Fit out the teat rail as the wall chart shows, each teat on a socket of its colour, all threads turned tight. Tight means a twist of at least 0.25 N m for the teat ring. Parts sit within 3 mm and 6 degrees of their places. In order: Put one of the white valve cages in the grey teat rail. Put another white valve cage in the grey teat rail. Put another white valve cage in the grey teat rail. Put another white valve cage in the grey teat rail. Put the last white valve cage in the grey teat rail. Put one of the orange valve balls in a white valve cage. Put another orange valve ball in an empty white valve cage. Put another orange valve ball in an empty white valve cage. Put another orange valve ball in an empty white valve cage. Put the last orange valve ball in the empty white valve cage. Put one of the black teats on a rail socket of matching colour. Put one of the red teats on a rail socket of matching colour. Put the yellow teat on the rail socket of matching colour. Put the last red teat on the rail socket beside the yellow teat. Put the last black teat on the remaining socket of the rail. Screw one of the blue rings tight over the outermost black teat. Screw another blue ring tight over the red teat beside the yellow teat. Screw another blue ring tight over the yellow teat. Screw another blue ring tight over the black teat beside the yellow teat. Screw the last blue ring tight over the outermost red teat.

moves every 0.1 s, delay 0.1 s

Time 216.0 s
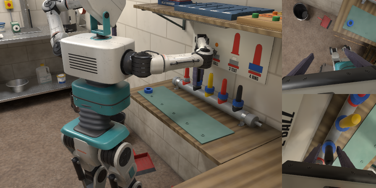C524 R583652628500600500444500417064e570590554 L443597644500600500584500446128e369542649

R500500500500441500500
R500500500500441500500
R500501500500441500500
R500500500500441499500e501496499
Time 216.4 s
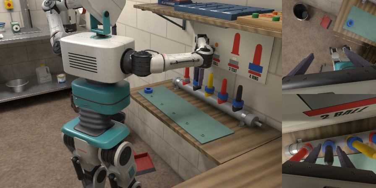C524 R583652628500600500530500405064e570589554 L443597644500600500584500446128e369541649

R500500500500441499500
R500499500500441500500
R500499500500440500500
R500501500500440500500
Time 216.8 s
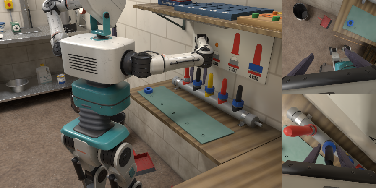C524 R583652628500600500593500464064e570589554 L443596644500600500584500446128e369542649

R500500500500441500500e500497501
R500500500500441500500
R500500500500441499500
R500501500500445499483
